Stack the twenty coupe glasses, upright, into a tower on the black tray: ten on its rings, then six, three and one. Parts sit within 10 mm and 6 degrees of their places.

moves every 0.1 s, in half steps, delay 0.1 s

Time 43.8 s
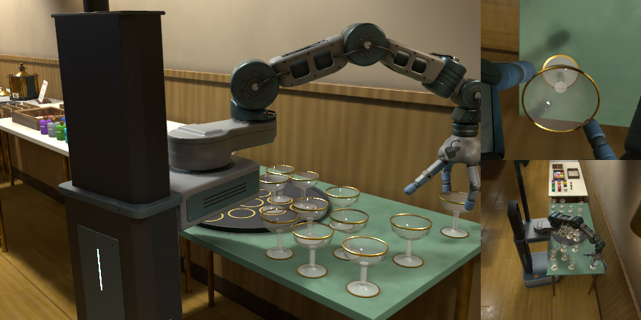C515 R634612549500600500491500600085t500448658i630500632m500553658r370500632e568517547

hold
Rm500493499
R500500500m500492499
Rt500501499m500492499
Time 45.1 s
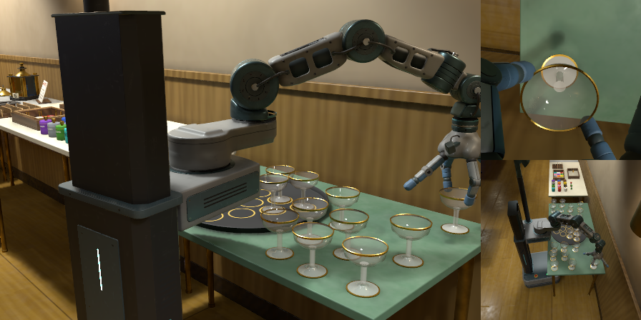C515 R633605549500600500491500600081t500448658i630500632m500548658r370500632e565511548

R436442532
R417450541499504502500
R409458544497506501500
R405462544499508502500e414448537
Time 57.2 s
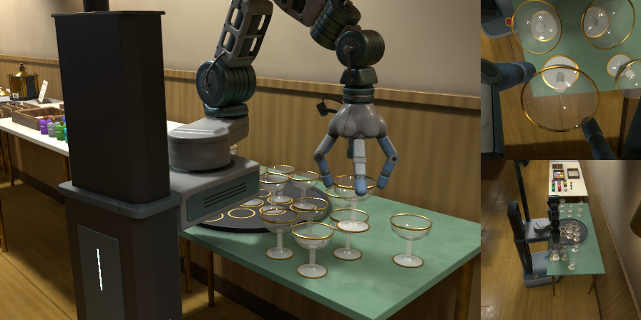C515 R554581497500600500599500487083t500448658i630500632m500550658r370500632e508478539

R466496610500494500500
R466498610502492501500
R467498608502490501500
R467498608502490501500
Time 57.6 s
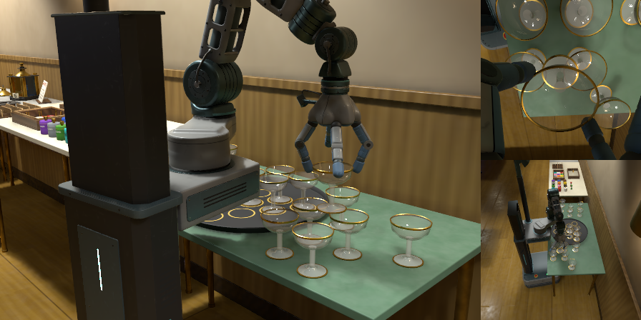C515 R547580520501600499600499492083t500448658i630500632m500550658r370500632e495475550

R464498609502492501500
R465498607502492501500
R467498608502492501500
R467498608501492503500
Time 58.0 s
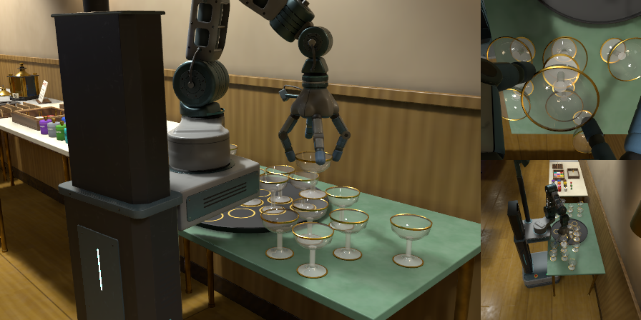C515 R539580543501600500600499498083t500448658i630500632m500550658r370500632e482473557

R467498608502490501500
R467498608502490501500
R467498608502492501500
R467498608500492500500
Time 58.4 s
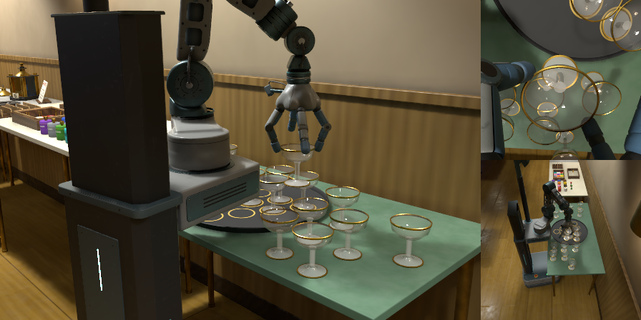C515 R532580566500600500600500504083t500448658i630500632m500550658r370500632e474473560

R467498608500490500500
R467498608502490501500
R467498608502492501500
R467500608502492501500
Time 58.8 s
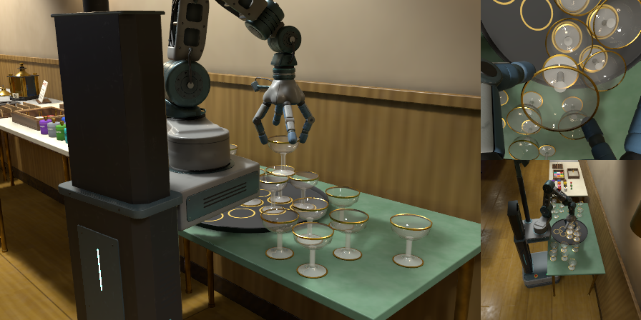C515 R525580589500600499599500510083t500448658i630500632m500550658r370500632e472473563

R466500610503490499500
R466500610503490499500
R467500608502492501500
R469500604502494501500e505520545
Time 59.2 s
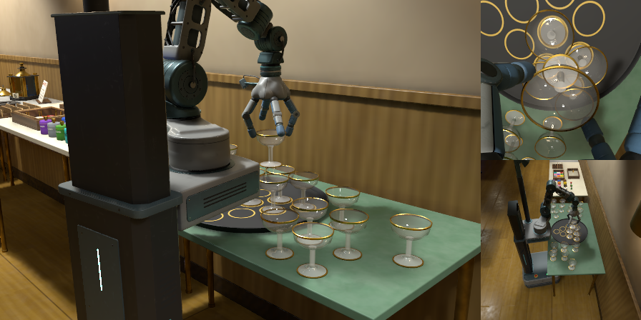C515 R518580612500600499599500516083t500448658i630500632m500550658r370500632e474475571

R472504597502494501500
R474508580
R484512563
R491510542
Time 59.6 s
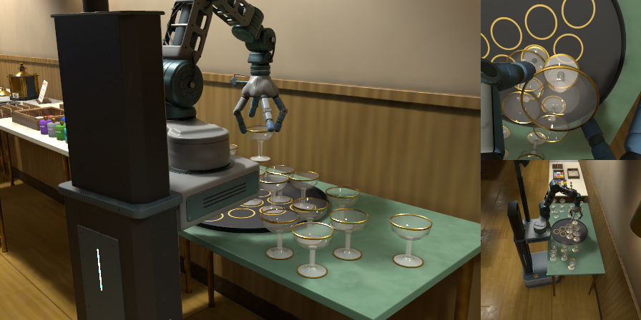C515 R512582629500600499598501519083t500448658i630500632m500550658r370500632e475480580

R493506525
R497502512
hold
hold
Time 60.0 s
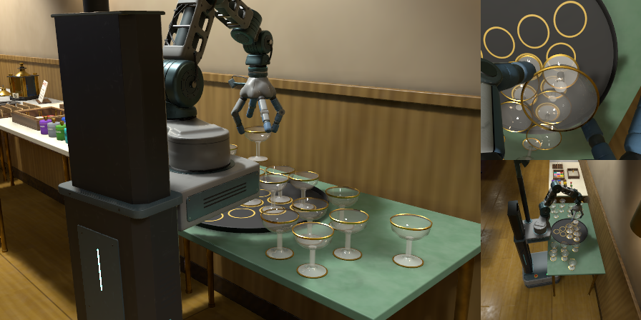C515 R511583633500600499598500519083t500448658i630500632m500550658r370500632e476481582

R501500498
R501502498
R503514499
R502528501
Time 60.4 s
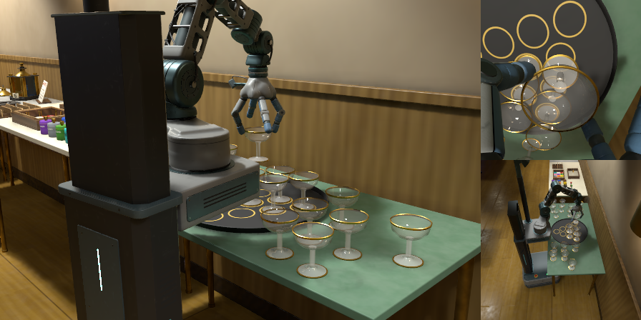C515 R512584633500600500598500519083t500448658i630500632m500550658r370500632e476481583

R502540501
R500550500
R500572500
R500590500
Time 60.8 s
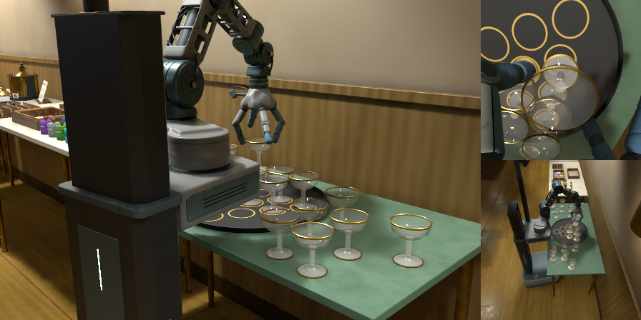C515 R512595633500600500598500519083t500448658i630500632m500550658r370500632e480485587

R500582500
R500558500
R501534498503500499500
R501520498
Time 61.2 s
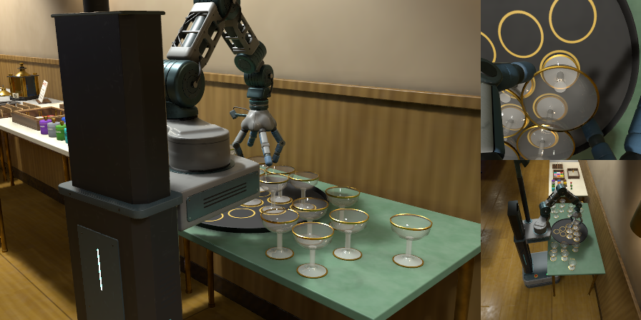C515 R512609633500600500598500519083t500448658i630500632m500550658r370500632e484490593

R500512500
R500508500
hold
hold
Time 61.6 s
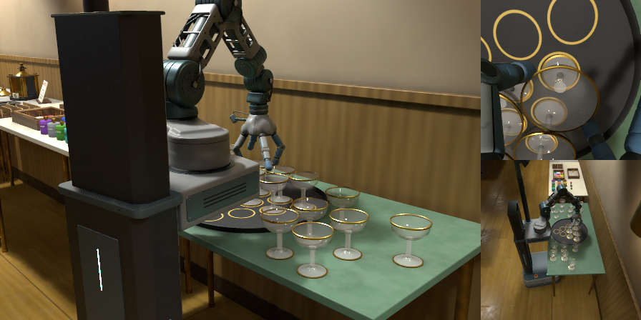C515 R512611633500600500598500519083t500448658i630500632m500550658r370500632e485491594

Rt500487500m500508500
hold
Rt500486500m500508500
Rt500495500m500508500
Rt500501500
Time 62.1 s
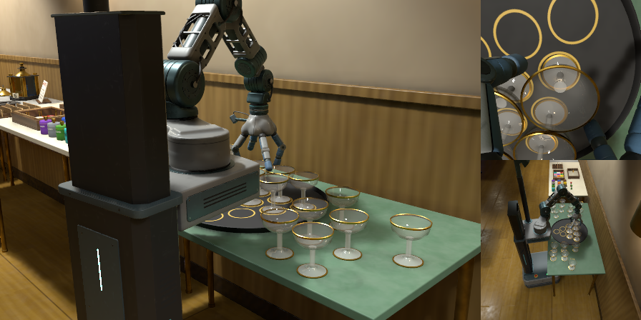C515 R512611633500600500598500519104t500434658i630500632m500558658r370500632e485491594

Rt500504500m500503500
hold
hold
hold
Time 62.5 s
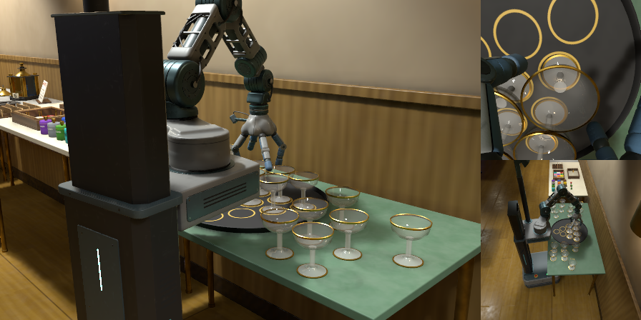C515 R512611633500600500598500519105t500438658i630500632m500562658r370500632e485491594

hold
R500488500
R501472498
R504454486500498500500
R508444471500496500500
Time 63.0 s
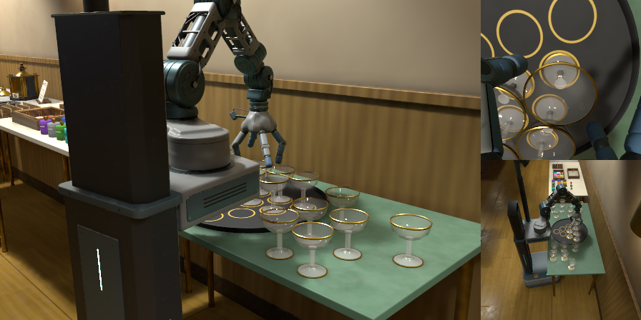C515 R512606632500600500598500519105t500438658i630500632m500562658r370500632e483488591

R518452442500488500500
R526470420498478499500e492472449
R528484414497468501500e496478453
R524488419497464501500
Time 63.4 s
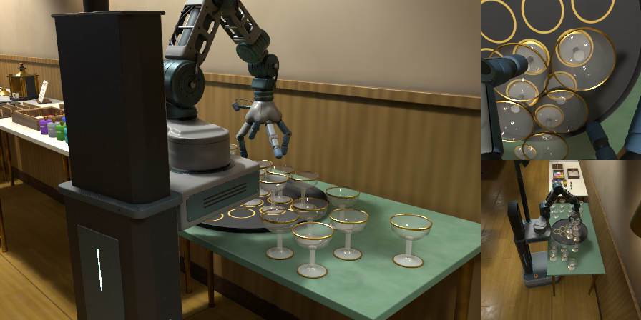C515 R517598617500600500594500534105t500438658i630500632m500562658r370500632e481482581

R525492421500462500500
R525494421500462500500
R524494423498462499500
R524496423498462499500
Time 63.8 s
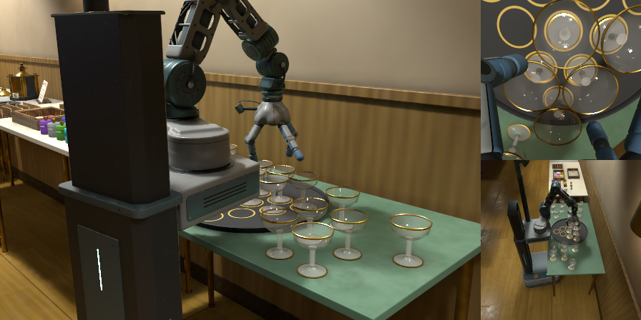C515 R522597601500600501581499559105t500438658i630500632m500562658r370500632e482478572

R524498423498462499500
R525498421497462501500
R525500421497462501500
R525502421500462500500
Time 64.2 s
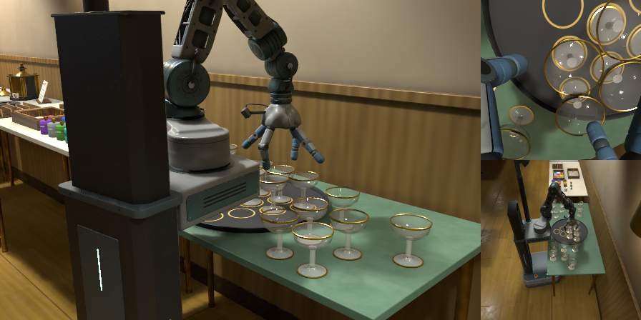C515 R527596584500600500561500579105t500438658i630500632m500562658r370500632e484476566

R524502423500462500500e509502478
R524504423498464499500e506504476
R522504422498462499500
R525506421498462499500
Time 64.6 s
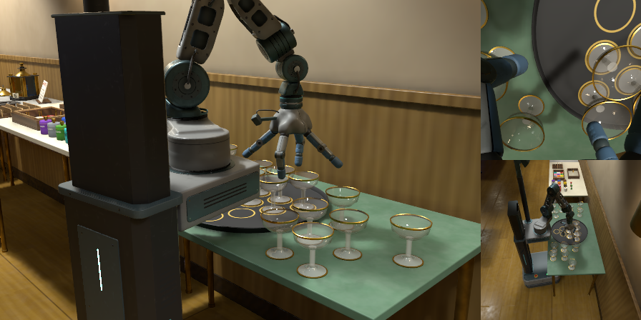C515 R532597568500600501537499593105t500438658i630500632m500562658r370500632e486476561

R525508421498462499500
R525510421500464500500
R526510420500468500500
R527512420498474499500
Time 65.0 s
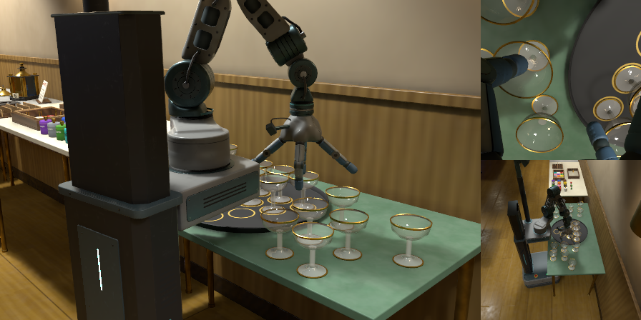C515 R537599551500600501512499599105t500438658i630500632m500562658r370500632e493477556

R520510439498486499500
R511506459498494499500
R506502481
hold
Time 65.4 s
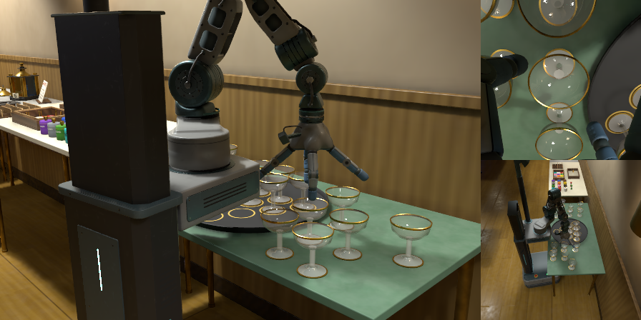C515 R540601541500600500505500600105t500438658i630500632m500562658r370500632e498478552

hold
hold
hold
R500520500
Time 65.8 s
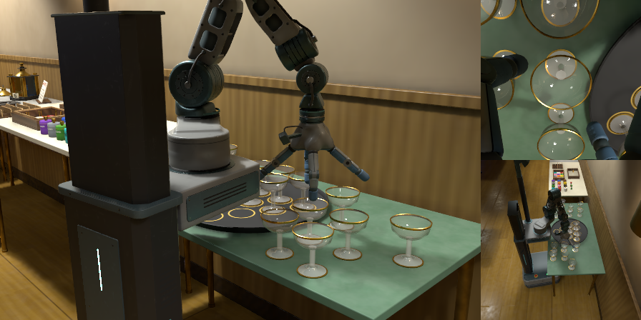C515 R540601541500600500505500600105t500438658i630500632m500562658r370500632e497478553

R498538499
R500546500
R500542500
R500532500
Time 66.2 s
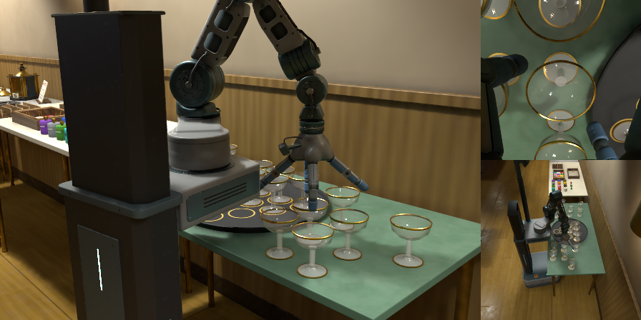C515 R540609541500600500505500600105t500438658i630500632m500562658r370500632e505482551

R500520500
hold
R500502500
hold
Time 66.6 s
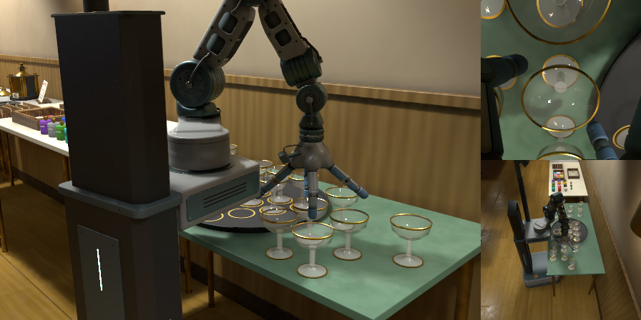C515 R540612541500600500505500600105t500438658i630500632m500562658r370500632e507483550

hold
Rt500511500m500492500
hold
Rm500492500
Rm500492499
Rm500493500
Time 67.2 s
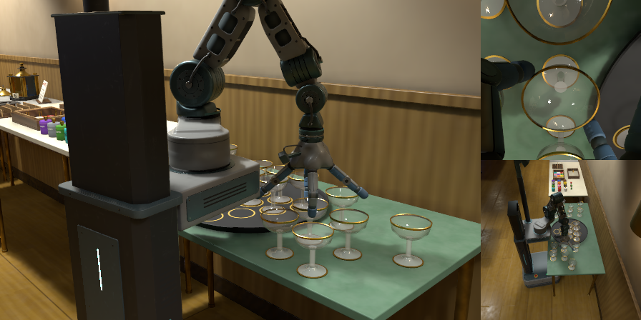C515 R540612541500600500505500600087t500448658i630500632m500554658r370500632e507483550

hold
Rt500501499m500494500
Rt500501498m500493499
Rt500502498m500492499
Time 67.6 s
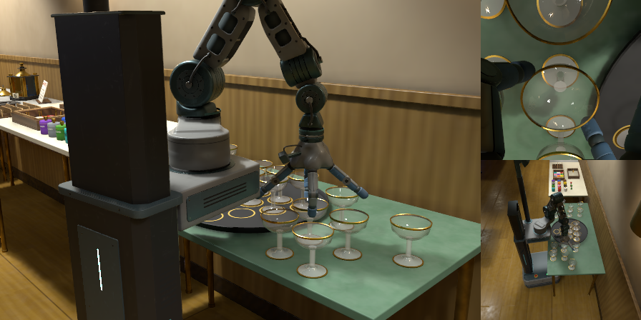C515 R540612541500600500505500600082t500447657i630500632m500549658r370500632e507483550

Rt500503499
Rt500505500m500493499
Rt500506501
R500498500
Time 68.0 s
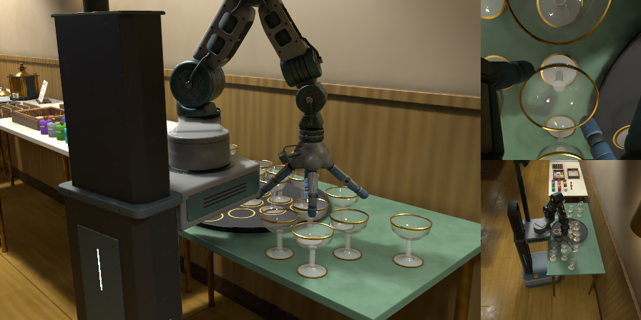C515 R540612541500600500505500600081t500447657i630500632m500548658r370500632e507483550

R499488502
R499476502
R495454507
R490436518499498502500
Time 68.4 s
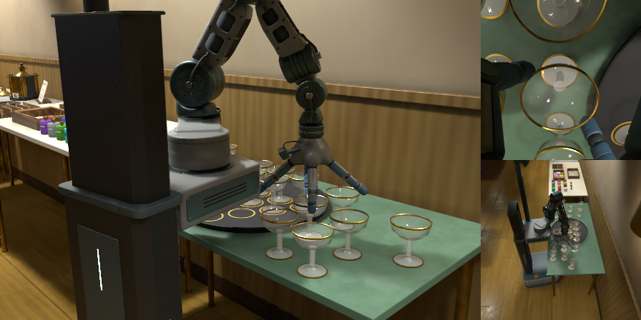C515 R540607542500600500505500600081t500448658i630500632m500548658r370500632e502480552

R476426540499492502500
R461430562500484500500
R449436574502476501500
R443442578502470501500
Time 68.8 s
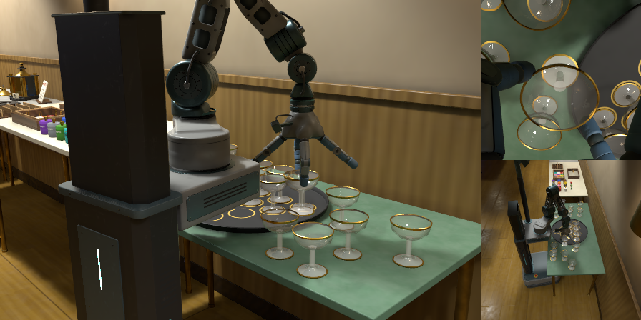C515 R532592554500600500494500600081t500448658i630500632m500548658r370500632e483474558

R440446579499466502500e400492501
R434450578499464502500
R428460576502464501500
R427472575502464501500
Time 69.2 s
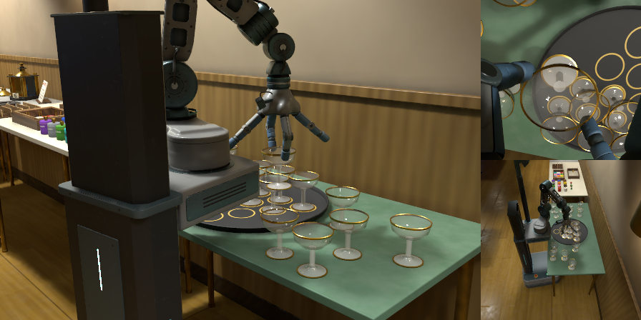C515 R518582570501600500469501595081t500448658i630500632m500548658r370500632e463472557

R423486574501464503500
R422498567501466503500
R433508554502476501500
R448514541500486500500
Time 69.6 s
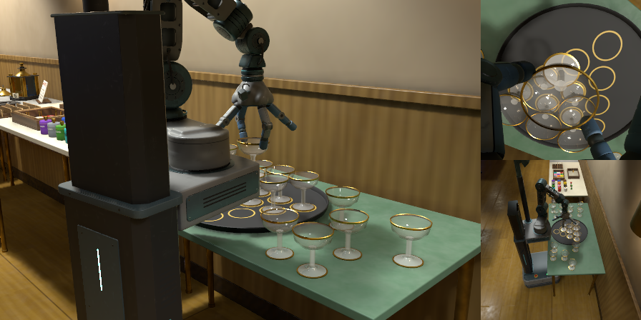C515 R503581584500600500449500586081t500448658i630500632m500548658r370500632e454472554

R463512526500492500500
R478508515
R491504507
hold
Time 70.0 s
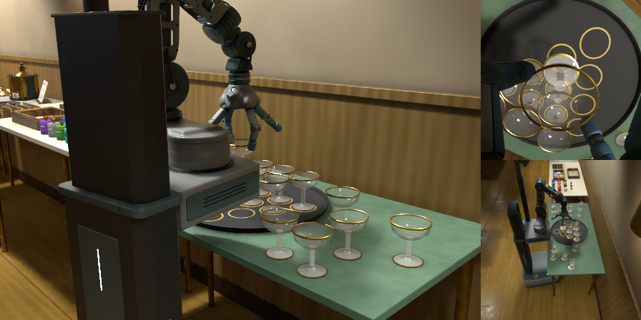C515 R497583588500600500446501584081t500448658i630500632m500548658r370500632e453472554

R502500501502500501500
hold
hold
R501512503
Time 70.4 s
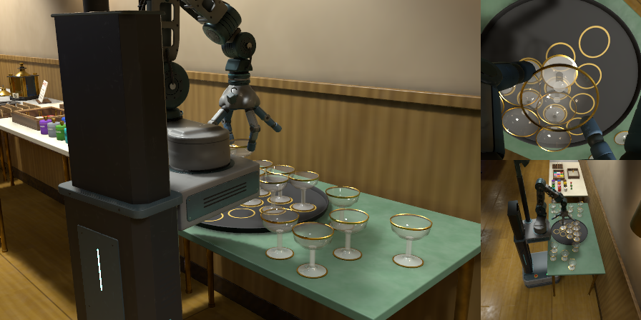C515 R497583588500600500446500584081t500448658i630500632m500548658r370500632e453472554

R500528504
R501540503
R500548500
R500570500
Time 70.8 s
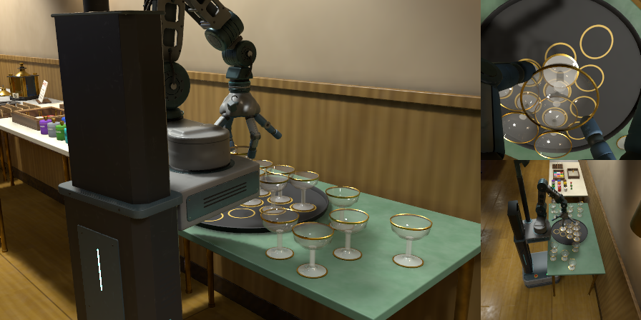C515 R497591589500600500446500584081t500448658i630500632m500548658r370500632e459473558

R500590500
R500582500
R500558500
R498534499
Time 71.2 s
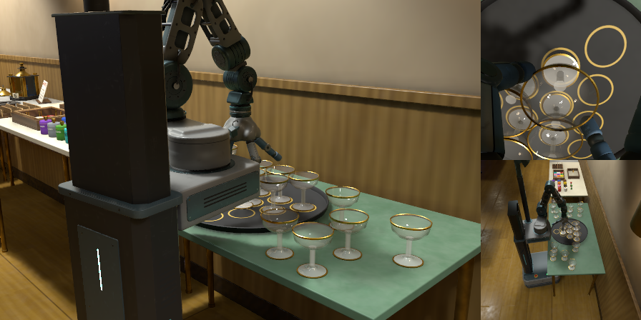C515 R497607589500600500446500584081t500448658i630500632m500548658r370500632e472478569

R498522499
R500512500
R501508498
hold
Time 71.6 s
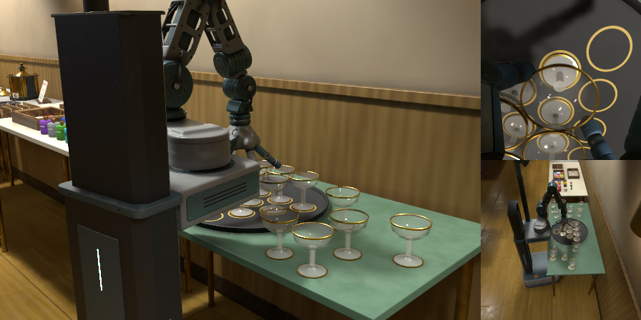C515 R497611589500600500446500584081t500448658i630500632m500548658r370500632e475479571

hold
R500500500
hold
Rt500488500m500508501
Rt500486500
Rt500486500m500508500
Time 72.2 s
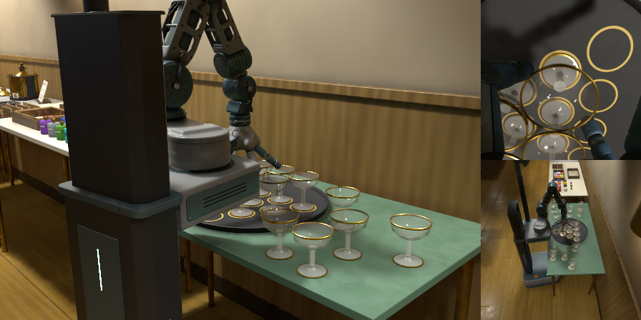C515 R497611589500600500446500584094t500439658i630500632m500553659r370500632e475479571

Rt500495500m500506500
Rt500501499m500505499
Rt500504499m500505499
Rm500504499
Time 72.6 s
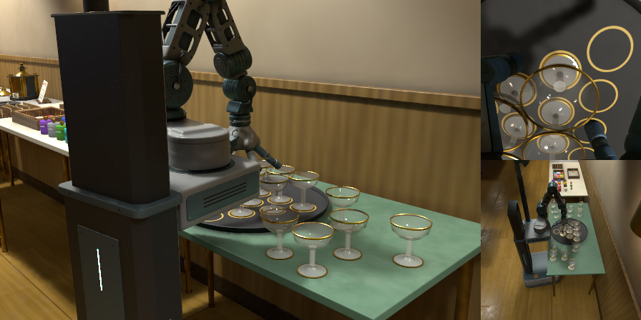C515 R497611589500600500446500584104t500436657i630500632m500559658r370500632e475479571

hold
hold
hold
R500488500
R503474499e472492479
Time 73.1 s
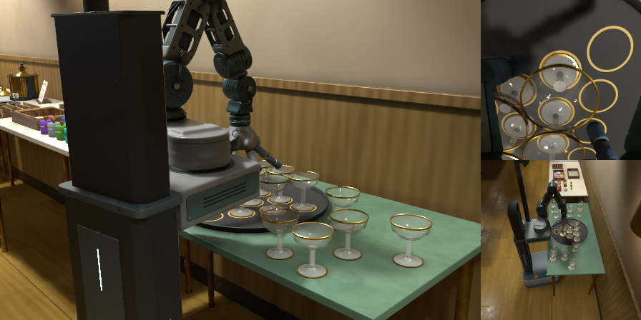C515 R497611589500600500446500584105t500437657i630500632m500562657r370500632e474479570

R510456496e461488464
R524444491e458488456
R554452480500506500500e487492469
R580470471499510502500e522500485
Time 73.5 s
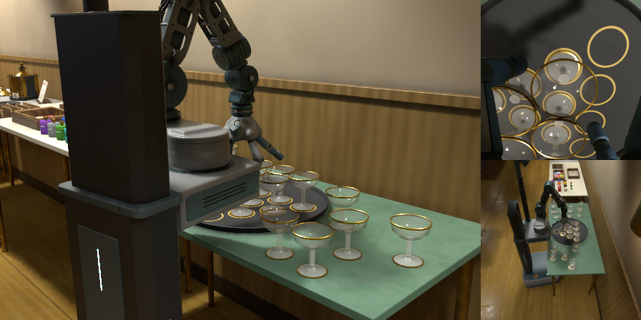C515 R501601587500600501446500584105t500437657i630500632m500562657r370500632e468477563

R597484465499514502500
R601490463498516499500
R602494461498518499500
R601498463500518500500
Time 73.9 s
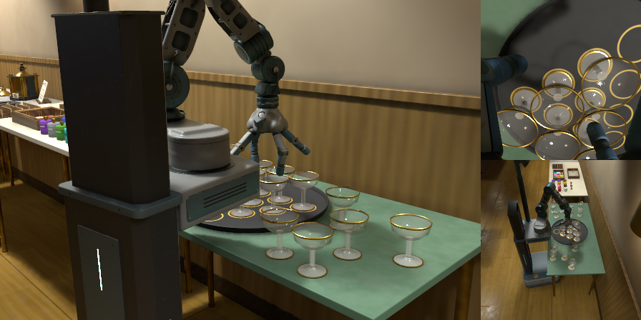C515 R521597580500600500455500589105t500438657i630500632m500562657r370500632e479478563

R602500461500518500500
R602502461501518498500
R601506463499518497500
R600510464498518499500
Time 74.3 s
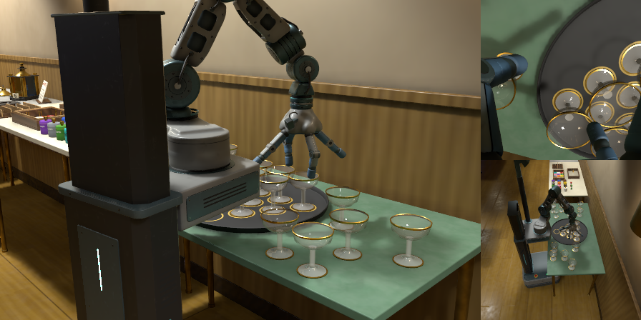C515 R542598572499600500467500595105t500438657i630500632m500562657r370500632e495482563

R593510466500516500500
R583510468501512498500
R560508478
R536506487
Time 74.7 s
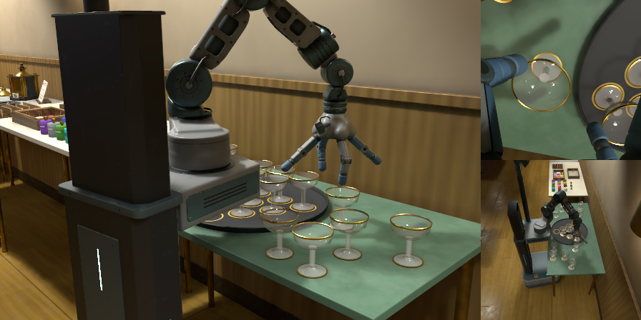C515 R561600564499600500477500597105t500438657i630500632m500562657r370500632e509486561

R516504494
hold
R500500500
hold
